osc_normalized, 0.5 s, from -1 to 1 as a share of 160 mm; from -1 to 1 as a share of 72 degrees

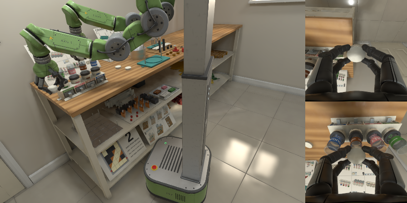R 559 84 1047, 27 -10 -96, 34 94 0, 23, tips 20 -18 146, 18 21 146, -18 21 146, -18 -21 146. L 503 362 990, 28 -10 -96, 33 94 0, 25, tips 20 21 145, 18 -21 145, -18 -21 145, -18 21 145. Base. Camera -243 852 1333, 36 -77 -53, -92 -37 -9

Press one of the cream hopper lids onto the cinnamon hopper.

[0.005, 0.000, -0.004, 0.000, 0.000, 0.000, 0.86, 0.000, 0.000, 0.000, 0.000, 0.000, 0.000, 0.000, -0.006, 0.000, 0.000, 0.000, 0.000, -0.001, -0.007, 0.004, 0.000, 0.000, 0.000, 0.83, -0.006, 0.002, 0.001, 0.006, -0.006, 0.006, 0.006, 0.000, 0.000, 0.006, 0.000, 0.006, 0.000, 0.000, 0.000]
